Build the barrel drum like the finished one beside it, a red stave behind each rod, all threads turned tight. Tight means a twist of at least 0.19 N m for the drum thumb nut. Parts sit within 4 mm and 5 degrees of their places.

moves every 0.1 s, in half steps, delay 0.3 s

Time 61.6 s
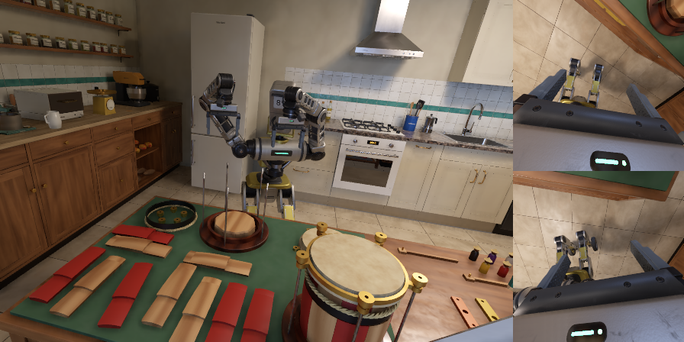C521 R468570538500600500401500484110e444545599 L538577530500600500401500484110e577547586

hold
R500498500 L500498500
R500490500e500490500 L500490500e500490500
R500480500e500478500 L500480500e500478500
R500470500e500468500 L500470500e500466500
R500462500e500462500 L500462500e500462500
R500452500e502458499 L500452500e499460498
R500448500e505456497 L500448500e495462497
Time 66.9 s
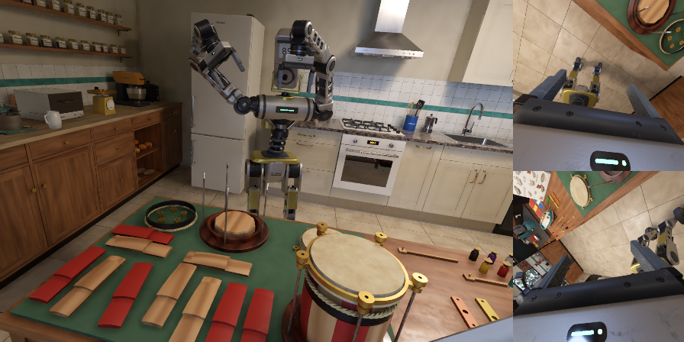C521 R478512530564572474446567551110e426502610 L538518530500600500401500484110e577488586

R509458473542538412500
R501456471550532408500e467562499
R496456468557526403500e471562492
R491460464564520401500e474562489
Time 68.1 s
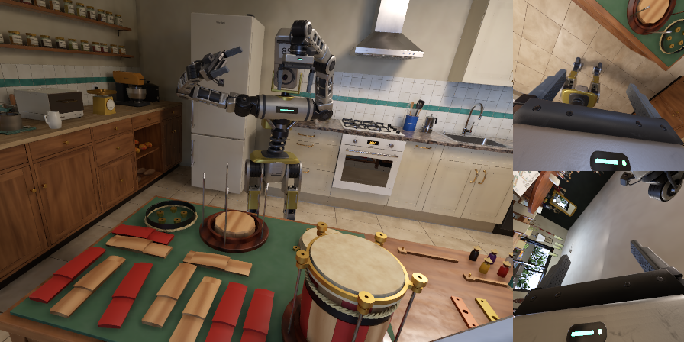C521 R479494508572466440517425563110e412538603 L538518530500600500401500484110e577488586

R570576469599472417500e511536443
R586584482601472424500e514528442 Le502498501
R597594495603476432500e517518438
R605604512607480442500e518510441
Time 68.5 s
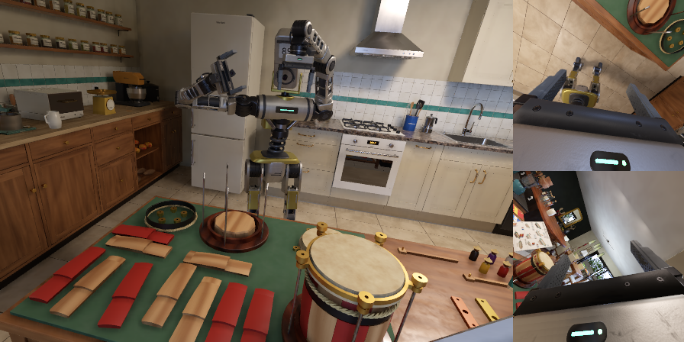C521 R488506499561470427452412496110e413547591 L538518530500600500401500484110e577488586

R600614523609488455500e523502438
R574614524604498474500e521492446
R537602516586506494500e520482456
R504586509570514509500e516472471 Le502496501
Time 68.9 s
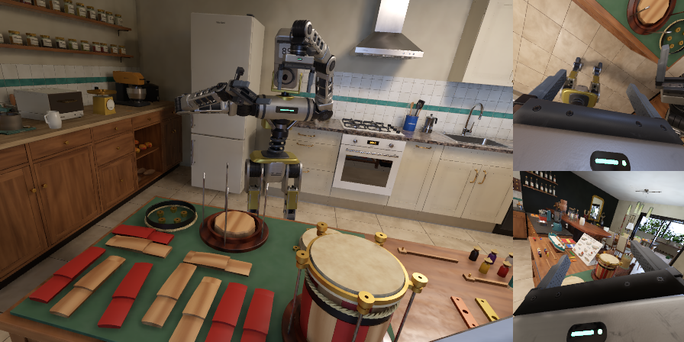C521 R509526500566500425428471437110e418550579 L538518530500600500401500484110e577489586

R485576508560516516500e514466479
R475566514555516519500e510466484
R471558521551516520500e512468485
R467548529548514523500e512466487
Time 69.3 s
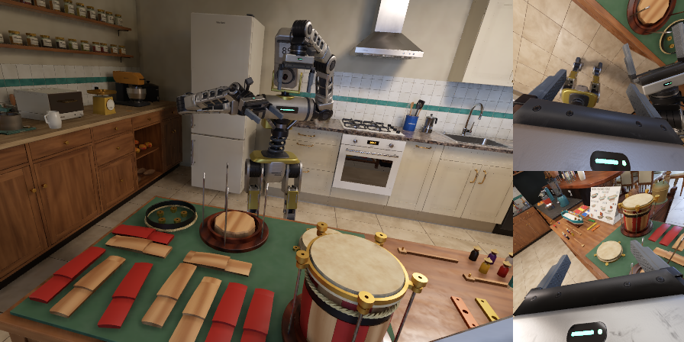C521 R516547503561543434423512437110e422545572 L538518530500600500401500484110e577488586

R466540534546514523500e508464492
R461532537541514524500e510464494
R460526539539514523500e509464496
R460518541537514522500e509464498
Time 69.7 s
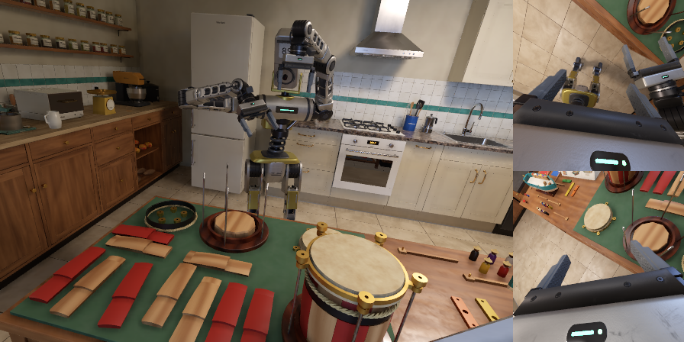C521 R509559508545573449414520452110e424537569 L538518530500600500401500484110e577488586

R460510541534514521500e508466500
R460504541530512520500e508470502
R463500538528510518500e505474503
R465496536524510517500e505474505
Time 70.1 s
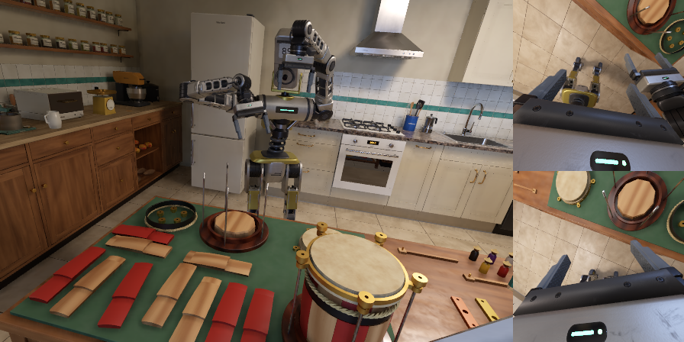C521 R501564517527591469407516467110e426530569 L538518530500600500401500484110e577488586

R468494535523510516500e505476505
R471492532519508513500e505478505
R476490527518508511500e505482503
R479490523514506510500e505484503
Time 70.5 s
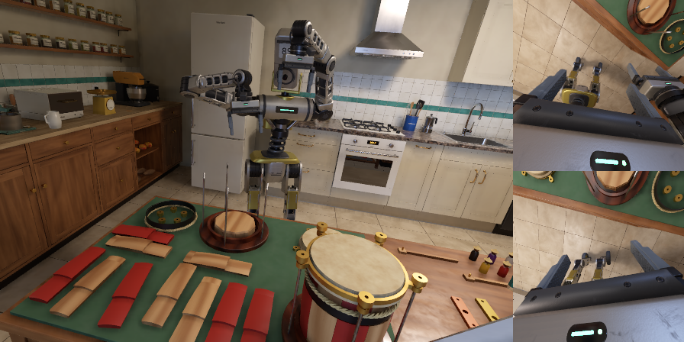C521 R493563524512598485403508477110e427525570 L538518530500600500401500484110e577488586

R483492518510504509500e503488505
R488494515509504506500e501490504
R491496510507504504500
R495498505
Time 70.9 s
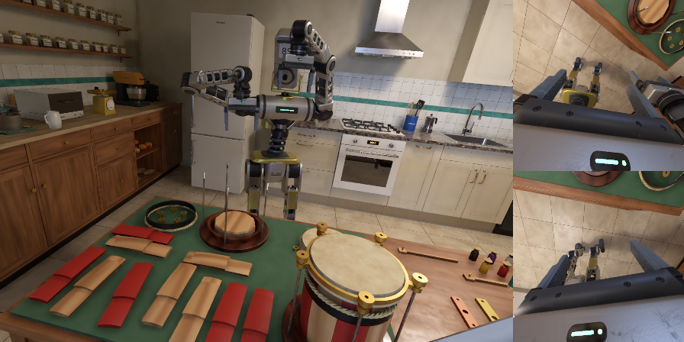C521 R487561530503600496402502482110e427521572 L538518530500600500401500484110e577488586

hold
hold
hold
hold
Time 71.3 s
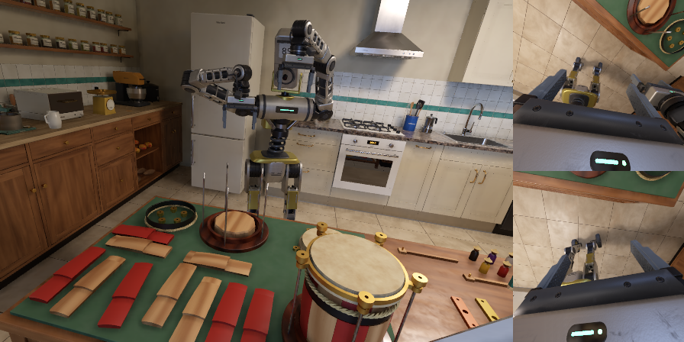C521 R486561532500600500401500484110e427521572 L538518530500600500401500484110e577488586

R500500500 L496502499501498502500
L490504499502496509500
L481506501503492513500
L475506501504488518500
L467506501506484524500
L458504501511480530500
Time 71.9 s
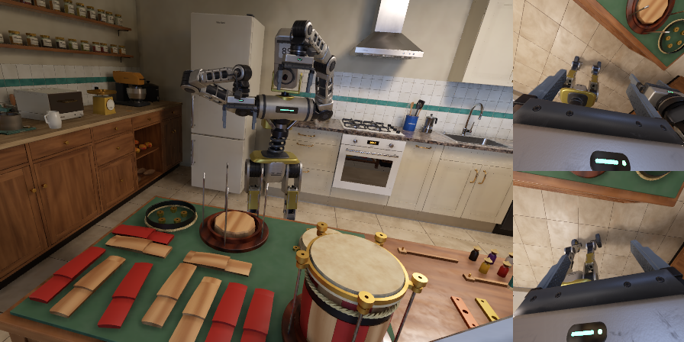C521 R486561532500600500401500484110e427521572 L536519530496600501402496482110e578488585

L451500505513474535500
L445496506519470538500e521498497
L440488509523464544500e524498496
L435478510531460548500e529500493
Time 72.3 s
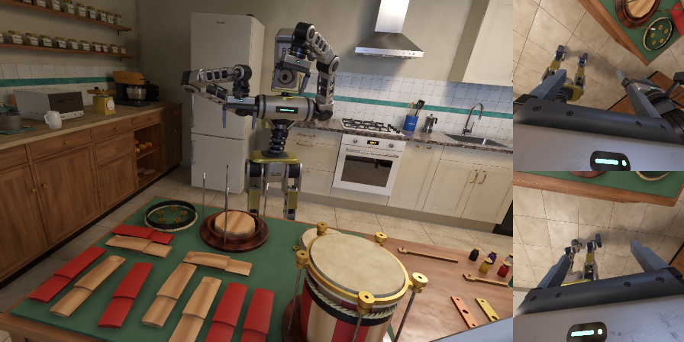C521 R486561532500600500401500484110e427521572 L528520531477597505407480469110e582488584

L435466510540456550500
L436454508550452553500
L441444505560448553500
L449432499571446552500
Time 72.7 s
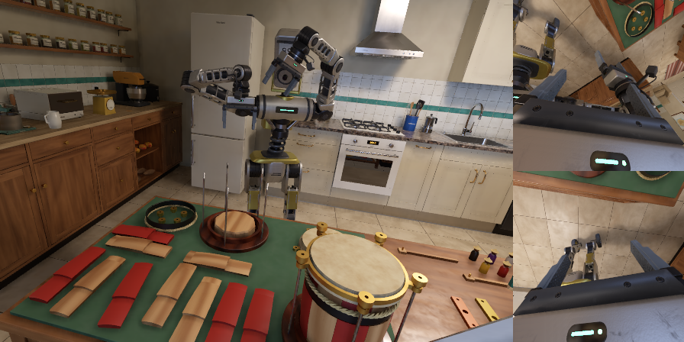C521 R486561532500600500401500484110e427521572 L515517532445583511430461440110e588488583

L461422492581446553500
L474416481591446554500
L489414470602448552500e547504496
L503422457613452551500e544506497
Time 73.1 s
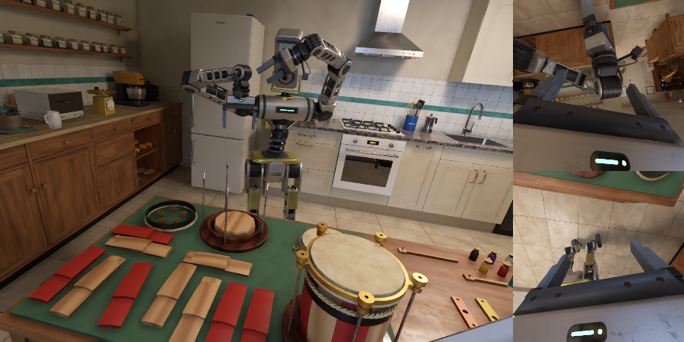C521 R486561532500600500401500484110e427521572 L503504532413548513474479406110e597489581

L518434447621456551500
L533450438627460551500
L545470433633464550500
L554494432638468550500
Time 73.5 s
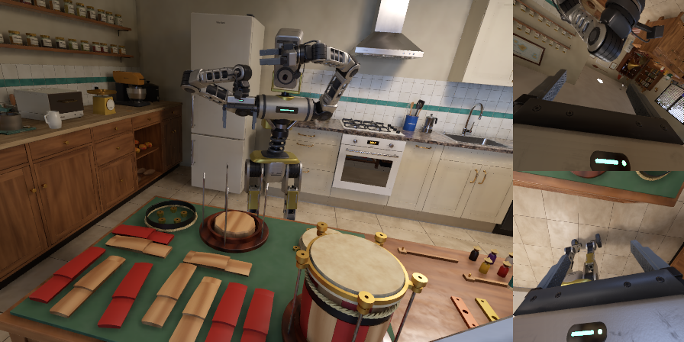C521 R486561532500600500401500484110e427521572 L502487525400505497505550413110e607491580

L567518427638468550500
L589540416632462548500
L615558405621454543500
L647568391602444536500e559530503
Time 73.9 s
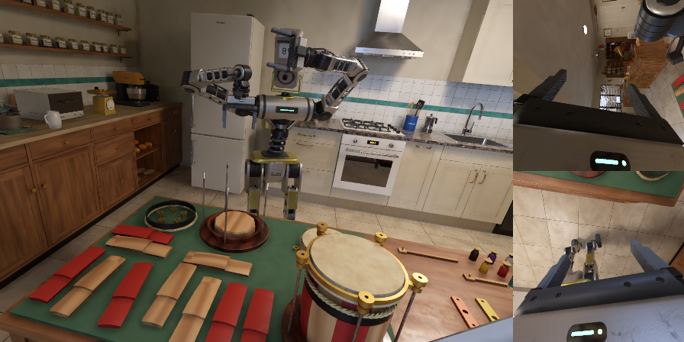C521 R486561532500600500401500484110e427521572 L512482511408486464487599494110e618495580

L683572383581436528500e561536504
L713576385568428523500e558534509
L731582403561426519500e553530512
L738590430557426518500e550530515
